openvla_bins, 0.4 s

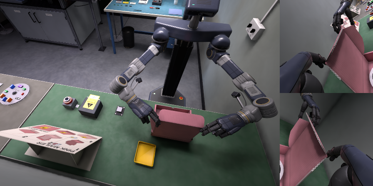R 50 136 654, 30 75 58, 69 24 -68, 89, tips 15 -5 124, 24 99 125, 6 98 125, -10 40 66, -21 39 60. L 339 182 623, -39 65 66, 86 0 51, 89, tips 15 5 124, 24 -98 125, 7 -98 126, -10 -40 66, -22 -39 59. Base. Camera 1699, 1 -59 -81

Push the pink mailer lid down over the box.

140 128 130 128 125 124 236 128 128 128 128 128 128 128 128 128 128 128 128 128 128 128 116 125 132 128 131 132 235 128 128 128 128 128 128 128 128 128 128 128 128 128 128 128 128 128 128
